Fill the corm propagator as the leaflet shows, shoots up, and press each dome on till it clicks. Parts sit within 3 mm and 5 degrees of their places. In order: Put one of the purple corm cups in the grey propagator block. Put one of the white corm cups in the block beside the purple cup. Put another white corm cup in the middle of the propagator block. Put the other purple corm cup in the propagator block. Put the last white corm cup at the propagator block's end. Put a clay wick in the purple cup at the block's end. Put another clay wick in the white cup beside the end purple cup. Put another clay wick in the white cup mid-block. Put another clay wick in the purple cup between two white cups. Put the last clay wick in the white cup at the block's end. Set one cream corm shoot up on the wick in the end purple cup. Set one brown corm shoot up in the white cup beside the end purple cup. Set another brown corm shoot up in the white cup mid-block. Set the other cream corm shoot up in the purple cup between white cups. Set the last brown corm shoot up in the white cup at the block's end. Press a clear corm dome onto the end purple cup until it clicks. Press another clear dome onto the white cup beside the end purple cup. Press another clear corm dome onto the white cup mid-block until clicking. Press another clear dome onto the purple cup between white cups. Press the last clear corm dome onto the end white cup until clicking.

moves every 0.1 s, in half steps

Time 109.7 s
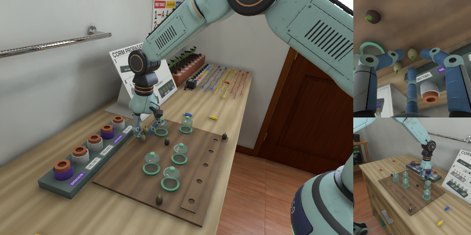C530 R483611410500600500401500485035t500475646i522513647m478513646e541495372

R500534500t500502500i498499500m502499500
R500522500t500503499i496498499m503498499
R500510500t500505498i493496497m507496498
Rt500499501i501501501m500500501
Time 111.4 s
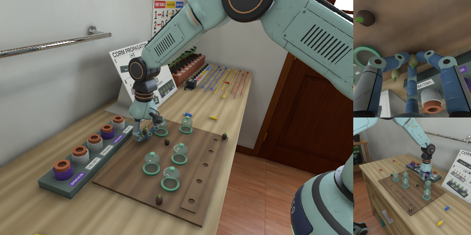C530 R483615410500600500401500485014t500486646i514508646m487508646e539498372

R500482500
R500462500m510494495
R500440500
R498428498
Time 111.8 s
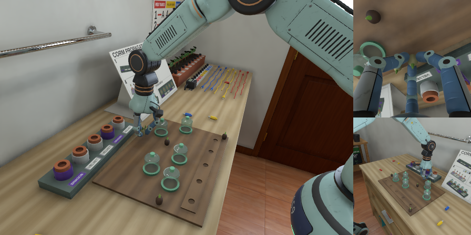C530 R483608410500600500401500485014t500486646i514508646m487507646e541493371

R490428488500494500500
R477442476498484498500
R458458455498480498500
R443472437500478500500
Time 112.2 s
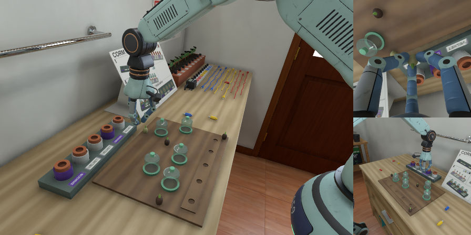C530 R478595405500600500403500476014t500486646i513508646m487507646e542488367

R433484423500476500500
R429494421500476500500
R429500422500478500500
R427500420500478500500
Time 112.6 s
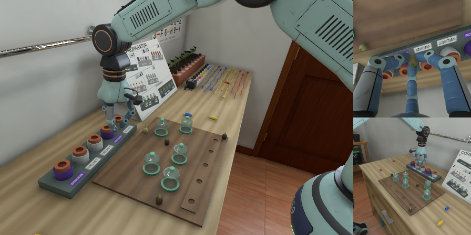C530 R464593388500600500408501460014t500486646i513508646m487507646e535492358

R429500419500478500500
R431500421500478502500
R431502423498478502500
R432504425498478502500
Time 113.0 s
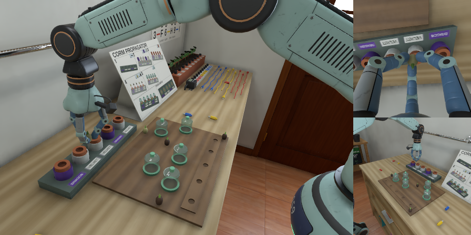C530 R448593371500600500416500445014t500486646i513508646m487507646e527503350

R441508434500478500500
R453510446500480500500
R469516465500488502500
R483518481
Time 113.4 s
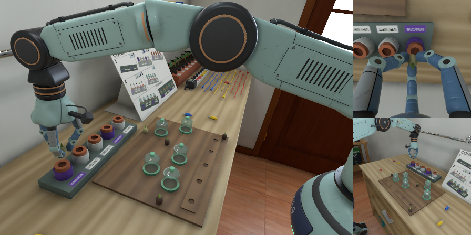C530 R438595359500600500425500434014t500486646i513508646m487507646e522516344

R495512493
R498504500
hold
hold
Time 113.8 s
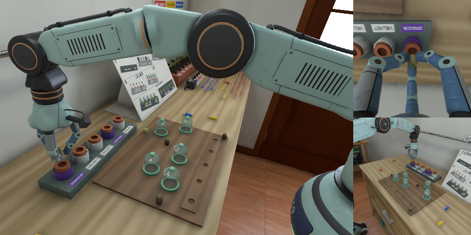C530 R437596358500600500425500434014t500486646i513508646m487507646e521518344

R500512500
R498522500
R498526500
R500522500
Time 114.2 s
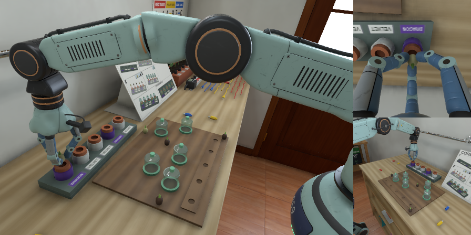C530 R437600358500600500425500434014t500486646i513508646m487507646e521520344

R500518500
R500514500i491494495m511495494
hold
hold
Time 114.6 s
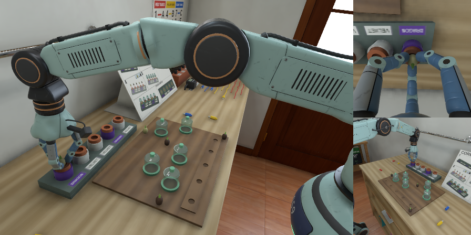C530 R437603358500600500425500434014t500486646i514508646m487508646e520522344

hold
Rt500504499i495497498m505497498
Rt500501500i499500500m500500501
Rt500498500i502501500m498501500
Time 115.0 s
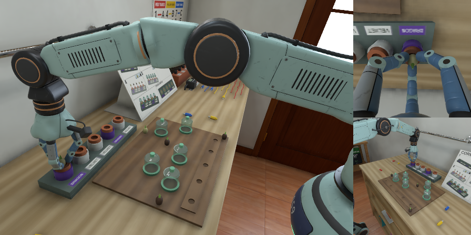C530 R437603358500600500425500434015t500486647i514508646m487508647e520522344

Rt500496500i504502500m497502500
Rt500492499i506503499m494503499
Rt500493500i505503500m494503500
Ri503502500
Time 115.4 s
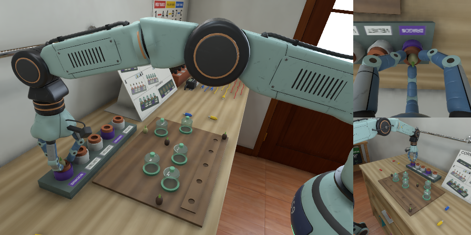C530 R437603358500600500425500434027t500478646i519511646m482511646e520522344

Ri501501501
R500492500
R502474502
R513462510
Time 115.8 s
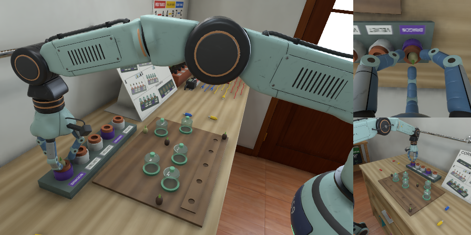C530 R437601358500600500425500434031t500477646i521512647m480512646e521520344

R531456523
R553462536500502500500
R573472551500504500500
R584486559500506498500
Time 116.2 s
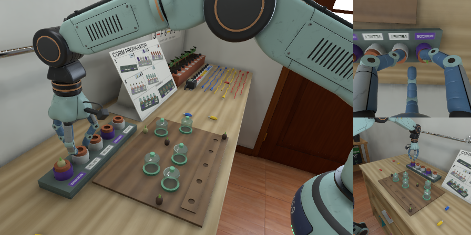C530 R447593366499600500424500435031t500477646i520512647m480512646e527501348

R590492562500506498500
R590496562500506498500
R589498564500506498500
R586500561500506498500
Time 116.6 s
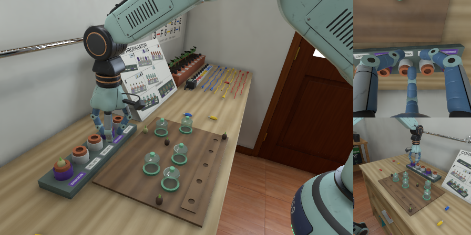C530 R467592379500600500421500439031t500477646i520512647m480512646e538486354

R588500562500506498500
R590500562500506500500
R588500562500506500500
R586500561500506498500
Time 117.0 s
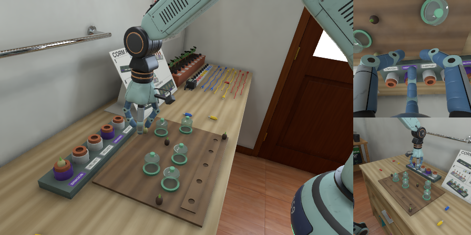C530 R486592393499600500418499443031t500477646i520512647m480512646e547478360

R586504561500506498500
R579510554500504498500
R566516546500504498500
R544522531500504498500
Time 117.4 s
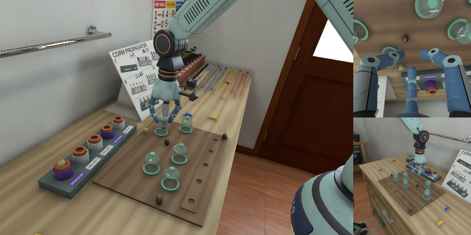C530 R503594405500600500416500446031t500477646i520512647m480512646e554474366

R522526515
R508522503
hold
R500502500
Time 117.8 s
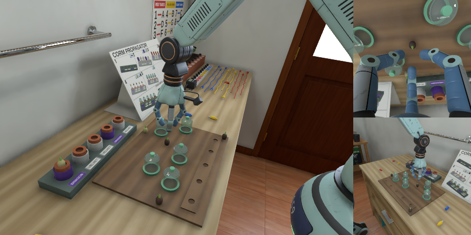C530 R506598407500600500416500446031t500477646i520512647m479512646e554475368

hold
hold
R498516500
R498532500
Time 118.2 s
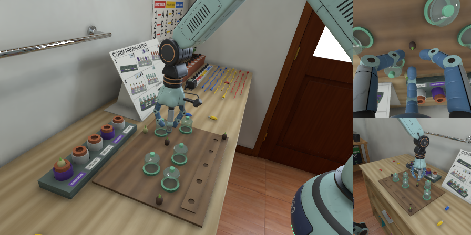C530 R506601407500600500416500446031t500477646i520512647m479512646e553476368

R498546500
R500554500
R500552498
R500542500
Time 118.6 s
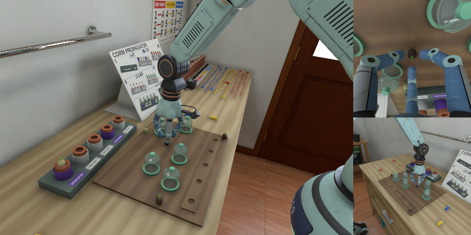C530 R505612406501600500416501446031t500477646i520512647m479512646e549482371

R500532500
R502524500
R500510500
hold
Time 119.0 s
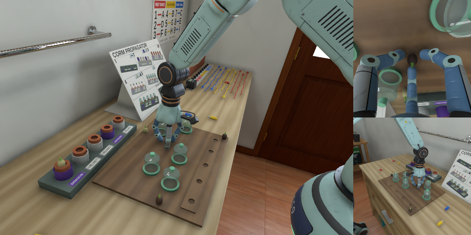C530 R505615407500600500416500446031t500477646i520512647m479512646e548486372

hold
Rt500505500i496497500m504498500
hold
Rt500505500i496497500m504498500
Rt500505500i495497500m504498500
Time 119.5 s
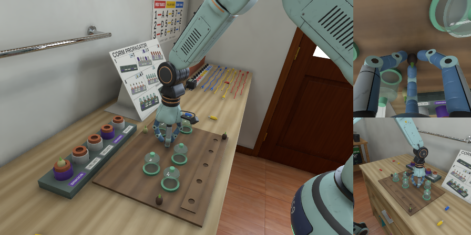C530 R505615407500600500416500446021t500482647i517509647m483510646e548485372

Rt500505500i495498500m504498500
Rt500505500i495498500m504498500
Rt500501500i499500500m502499500
Rt500503498i495497497m504497498
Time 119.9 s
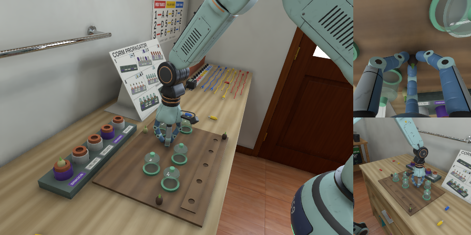C530 R505615407500600500416500446016t500485647i514508648m485509647e548485372

Rt500506496i491494494m508495495
Rt500509495i488493493m511493493
R500498500t500508496m511494494
R500482500i490494495m510495495
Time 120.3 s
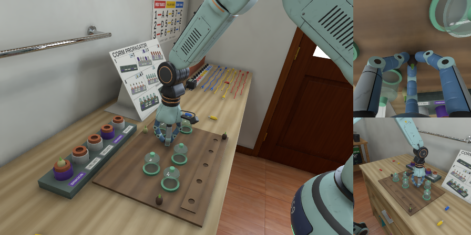C530 R505615407500600500416500446014t500486646i513507646m486508646e548485372

R500462500
R500440500
R498426498
R485428492500498500500
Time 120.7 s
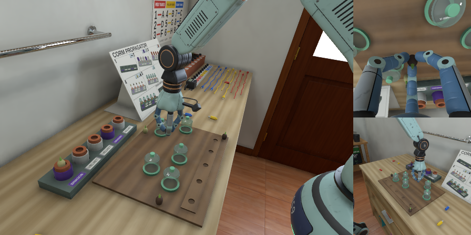C530 R505601406500600501416500446014t500486646i513507646m486508646e552478369

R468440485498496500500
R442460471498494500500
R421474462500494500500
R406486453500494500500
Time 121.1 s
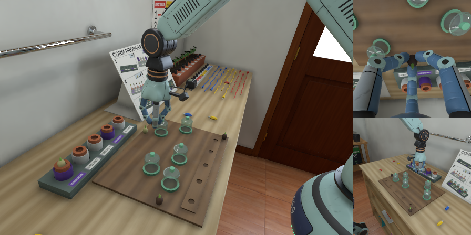C530 R491593399500600500418500443014t500486646i513507646m486508646e550477364

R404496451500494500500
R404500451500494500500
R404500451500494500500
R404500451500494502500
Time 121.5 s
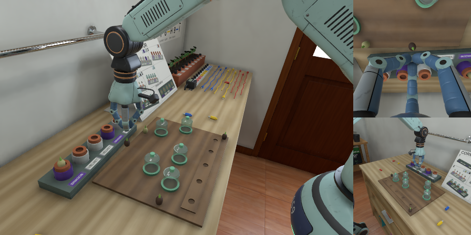C530 R470593389501600500421501439001t500491643i507503643m493505643e540486359

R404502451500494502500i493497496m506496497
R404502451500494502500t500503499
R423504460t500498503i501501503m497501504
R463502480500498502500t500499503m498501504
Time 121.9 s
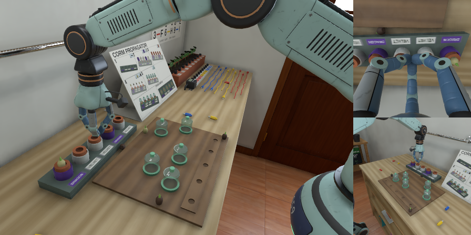C530 R454593380501600500423501437001t500491644i507503644m493504644e530499355

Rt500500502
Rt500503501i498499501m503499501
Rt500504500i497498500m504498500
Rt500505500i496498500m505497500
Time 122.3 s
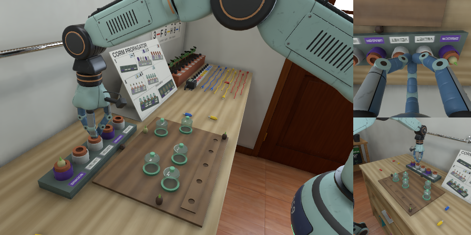C530 R453593380500600500423500436000t500492647i507504647m493504647e530500354

Rt500497500i502502500m506497497
R500500500m506497497
Ri503502500m506496497
Rt500497500i503502500m506497497
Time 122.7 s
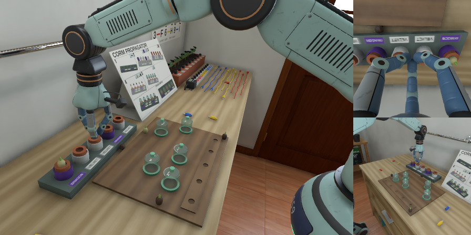C530 R452593380500600500423500436002t500489647i510506647m496502646e530500354

Rt500497500m506497497
Rt500497500i503502500m506497497
Rt500497500m505497497
Rt500497499i501501499m505497496
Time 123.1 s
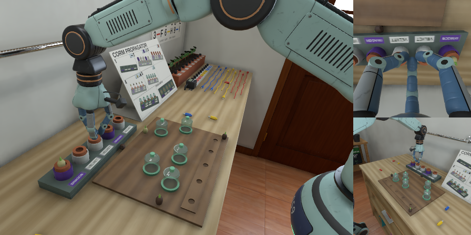C530 R452593380500600500423500436006t500485647i514508647m501499643e530500354

Rt500497499i500500499m505497496
Rt500496499m505497496
Rm505497496
Rt500496500m505497496
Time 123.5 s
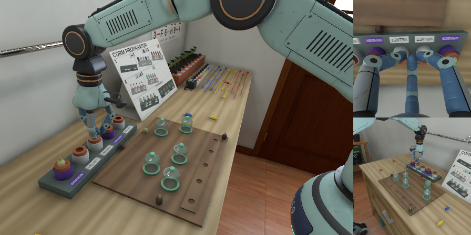C530 R452593380500600500423500436013t500480646i513508647m507496639e530500354

Rt500496500m505497496
Rt500496499m504498496
R504500503502498502500t500496500
R507500507503494507500t500495500
